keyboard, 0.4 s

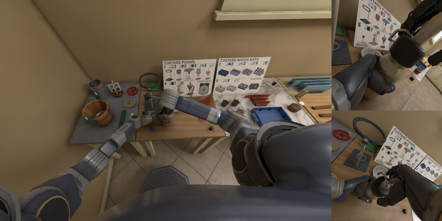R 17 544 387, -1 100 0, 18 0 98, 79, tips 15 0 124, 21 93 125, 4 94 125, -13 95 122, -28 95 107. L 30 671 382, 92 33 -22, -23 0 -97, 71, tips 15 -8 124, 21 -100 126, 4 -90 126, -13 -92 122, -28 -94 107. Base. Head -13 57. Camera 768, 0 84 55, 100 0 0

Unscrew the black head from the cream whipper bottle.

R> f13 w1 e1 x30 thumb 1 21 -1 index 0 -12 0 middle 0 -7 -1 ring 0 -10 0 little 0 -8 1 L> x16
